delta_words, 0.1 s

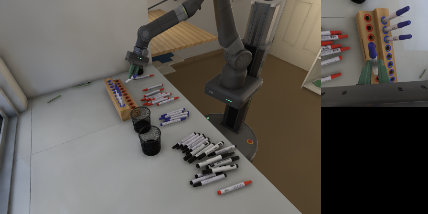R -174 535 873, -38 85 -37, -81 -49 -31, 12. Base. Camera 1503, -3 65 76, 100 4 0

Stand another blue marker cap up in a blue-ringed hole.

R left 13 up 7 near 10 tipnear 7 cw 5 tipright 5 close 12 B500500500
